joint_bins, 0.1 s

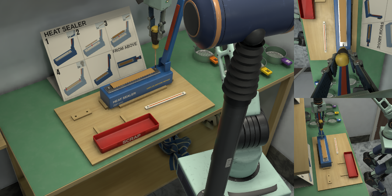R joints 7 38 23 60 -14 84 -106, 621 53 1028, 0 -1 -100, 88 48 -1, 31. Torso joints 274. Camera -561 508 1806, 70 -25 -66, -32 -95 2

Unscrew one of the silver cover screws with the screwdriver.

124 127 119 129 134 127 170 1 128
